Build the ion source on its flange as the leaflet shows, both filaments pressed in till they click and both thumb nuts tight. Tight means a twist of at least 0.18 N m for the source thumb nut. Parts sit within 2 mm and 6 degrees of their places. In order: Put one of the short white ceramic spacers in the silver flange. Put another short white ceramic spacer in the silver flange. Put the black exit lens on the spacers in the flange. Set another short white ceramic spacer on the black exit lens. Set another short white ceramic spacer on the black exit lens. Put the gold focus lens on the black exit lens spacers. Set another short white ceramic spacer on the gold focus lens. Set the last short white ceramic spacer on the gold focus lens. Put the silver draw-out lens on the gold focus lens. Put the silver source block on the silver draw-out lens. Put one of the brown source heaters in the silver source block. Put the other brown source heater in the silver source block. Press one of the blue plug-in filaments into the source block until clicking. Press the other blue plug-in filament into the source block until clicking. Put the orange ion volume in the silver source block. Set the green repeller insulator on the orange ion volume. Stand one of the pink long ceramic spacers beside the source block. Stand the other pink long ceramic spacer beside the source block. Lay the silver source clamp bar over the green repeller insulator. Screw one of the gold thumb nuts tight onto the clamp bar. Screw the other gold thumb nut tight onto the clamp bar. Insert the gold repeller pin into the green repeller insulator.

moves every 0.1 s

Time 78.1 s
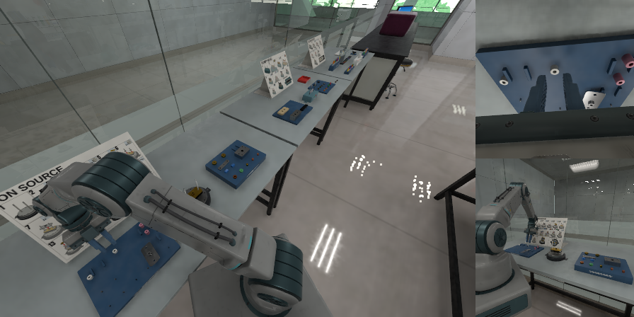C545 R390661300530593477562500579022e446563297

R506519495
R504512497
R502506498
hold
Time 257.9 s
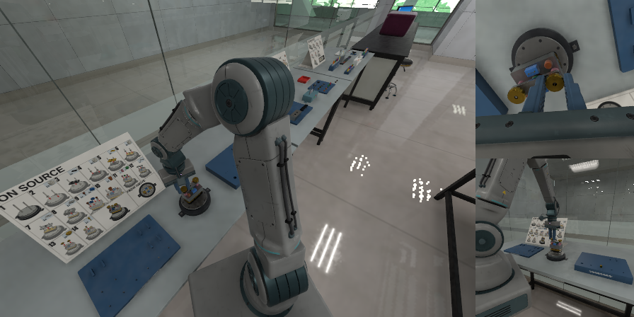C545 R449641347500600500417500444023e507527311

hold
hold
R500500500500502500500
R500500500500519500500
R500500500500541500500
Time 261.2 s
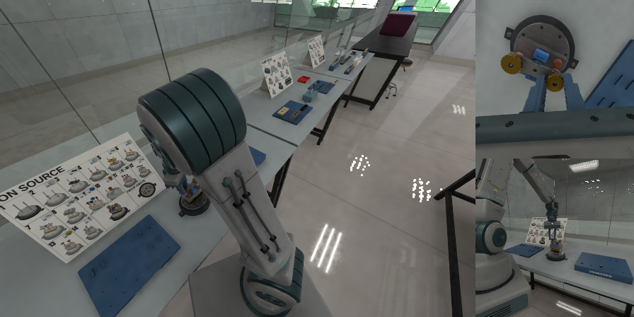C545 R449641347500600500486500401023e490527292

hold
hold
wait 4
R500498500500500500515
R500498500500500500513
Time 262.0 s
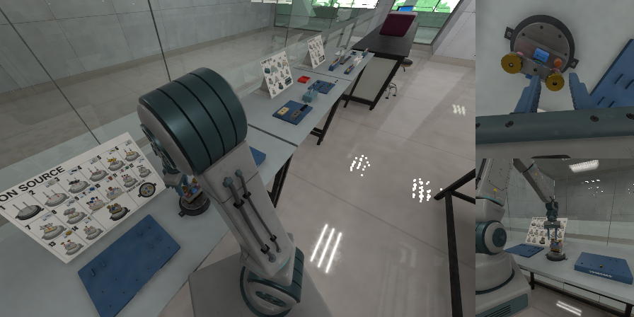C545 R449641347500600500486500401038e490527292

hold
hold
R500500500500492500500
R500499499500472500500
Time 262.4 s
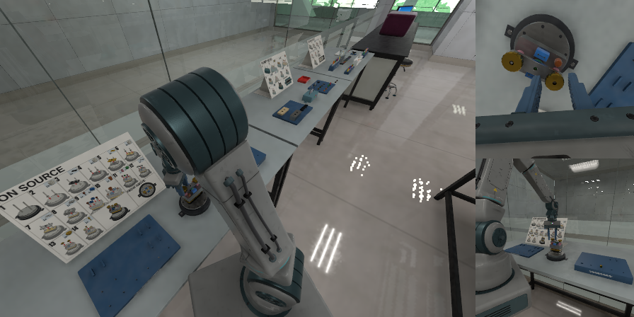C545 R449641347500600500495500400036e490527293

R500498500501454500500
R501498500500447500500
R501498500500446499500
R500499501500447499500
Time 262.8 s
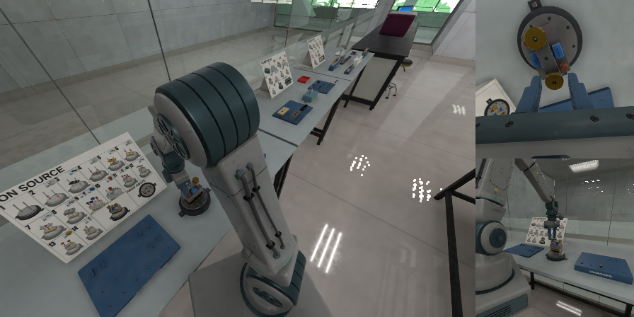C545 R449640347500600500566500425036e493526295

R500499500500447500500
R500499500500446500500
R500500500500446500500
R500500500500446499500
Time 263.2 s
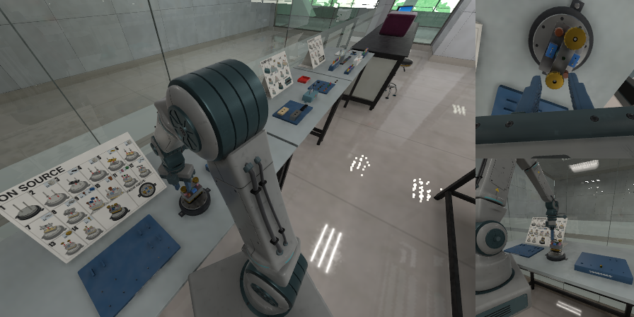C545 R449640347500600500600500493036e496526297

R500500500500446499500
R500499500500447500500
R500500500500447500500
R500500500500446499500
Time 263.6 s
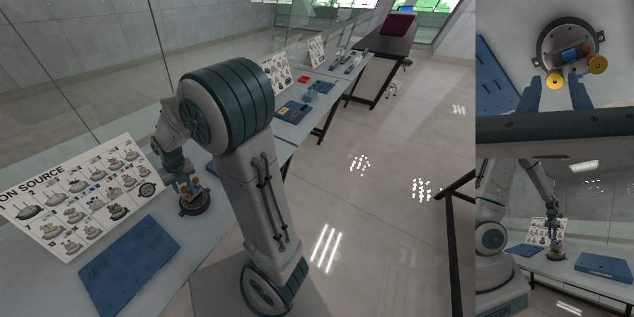C545 R449640347500600500576500566036e498526299

R500500500501446499500
R500500500500446500500
R501500500500446500500
R500500500500447500500
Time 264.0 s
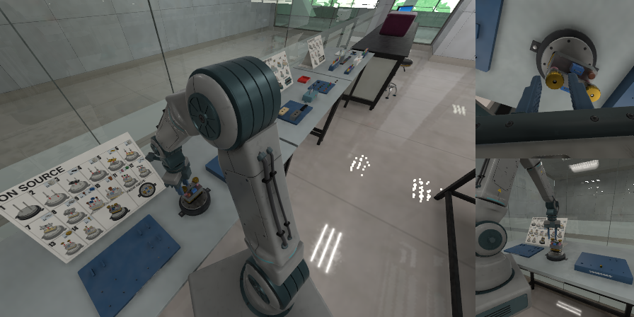C545 R449640347500600500507500600036e500526302

R500500500500447499500
R500500500501446499500
R500500500501446500500
R500500500500447500500
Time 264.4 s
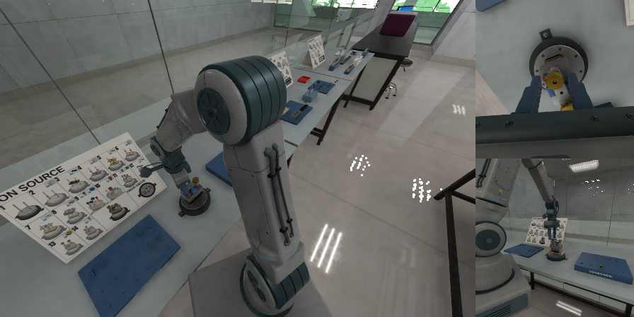C545 R449640347500600500434499575036e502526304

R501500500500447499500
R500501500500446499500e503500504
R500501500500446500500
R500501500500446500500
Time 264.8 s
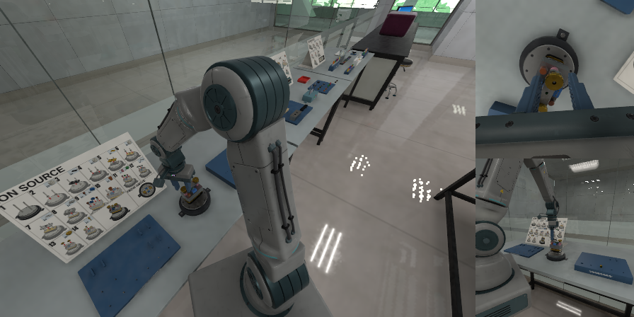C545 R449640347500600500400500507036e504526307

R501501501500447500500
R500501500501447500500
R500501500501454500500
R500500500500474499500
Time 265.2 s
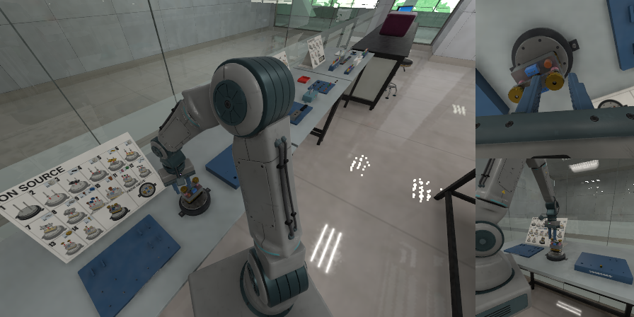C545 R449641347500600500419500441036e507527310

R500500500
hold
R500500500500500501479
hold
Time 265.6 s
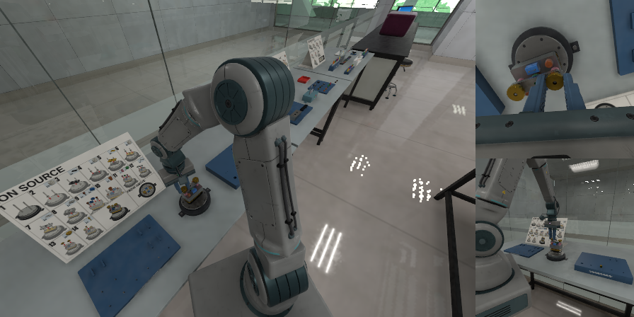C545 R449641347500600500420500439023e507527310

hold
hold
R500500500500509500500
R500500500500531500500
R500500500500549500500
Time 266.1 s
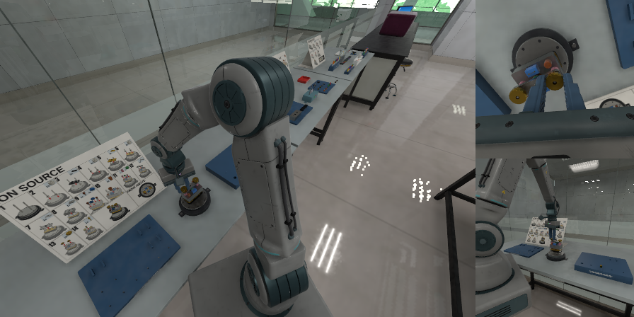C545 R449641347500600500410500456023e506527309

R500500500500556500500
R500500500500557501500
R500500500500557501500
R500500500500557501500
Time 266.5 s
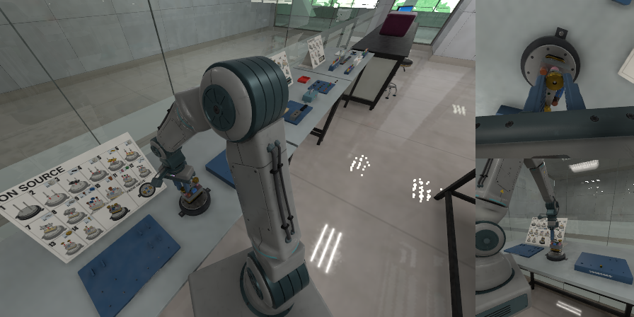C545 R449641347500600500403500526023e503526306

R500500500500557501500
R500500500500558501500
R500500500500558501500
R500500500500557501500
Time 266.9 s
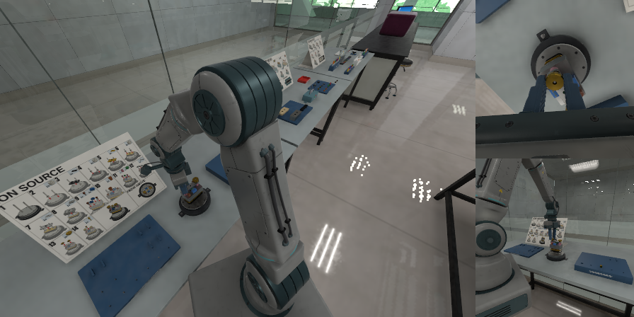C545 R449641347501600500464500593023e501526304

R500500500500557501500
R500500500500557501500
R500500500500557501500
R500500500500557501500
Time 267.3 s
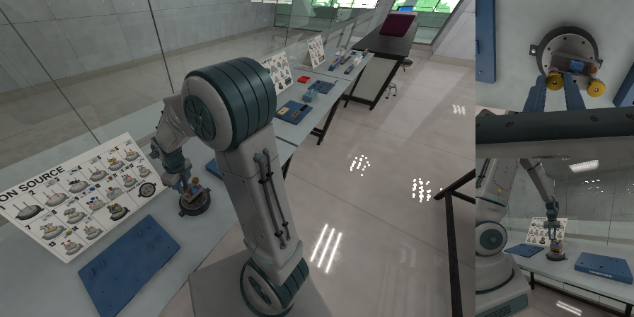C545 R449641347501600500545500589023e499526301

R500500500500558501500
R500500500500558501500
R500500500500557501500
R500500500500557501500
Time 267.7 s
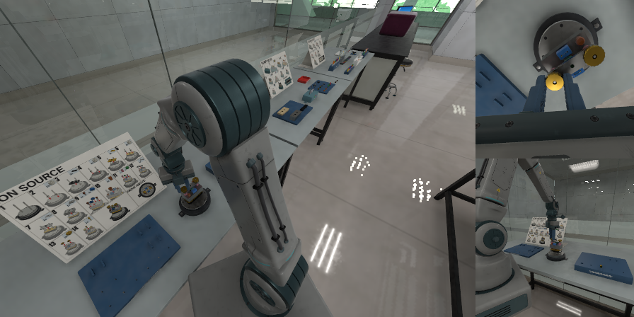C545 R449641347500600500597500526023e496526299

R500500500500557501500
R500500500500557501500
R500500500500558501500
R500499500500558501500e493500491
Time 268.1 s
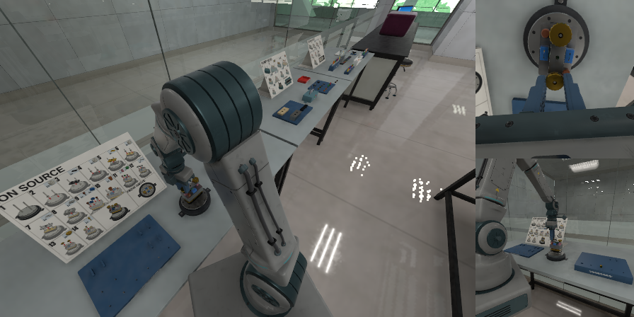C545 R449641347501600500584499446023e494526296

R500499500501557501500
R500499500501557501500
R500499500501557501500
R501499500500549501500
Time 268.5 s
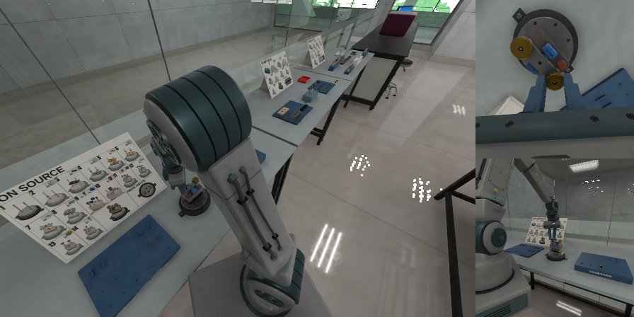C545 R449641347500600500516500401023e491527293

R501499500500527501500
hold
R501499500501501500500
hold
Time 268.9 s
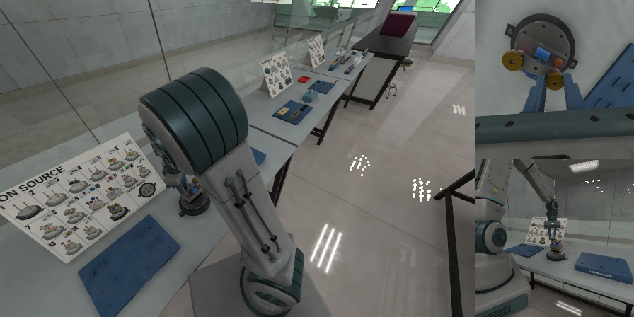C545 R449641347500600500492500400023e490527292

hold
R500499500500500500514
R500499500500500500513
hold
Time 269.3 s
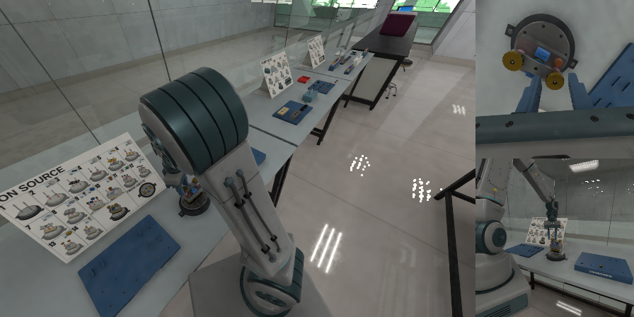C545 R449641347500600500491500400036e490527292

hold
R501500500500491500500
R501499500500471500500
R500498500501455499500
